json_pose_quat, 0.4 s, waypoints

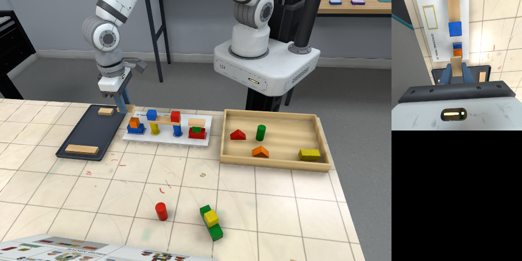R 620 -45 113, 0 -1 -100, 79 61 -1, 24. Base. Camera 847 526 566, -47 -53 -71, -72 70 -4
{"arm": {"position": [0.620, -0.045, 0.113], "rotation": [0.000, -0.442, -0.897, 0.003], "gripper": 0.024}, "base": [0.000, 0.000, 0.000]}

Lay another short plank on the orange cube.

{"arm": {"position": [0.614, -0.030, 0.097], "rotation": [0.002, -0.443, -0.897, 0.002], "gripper": 0.000}}
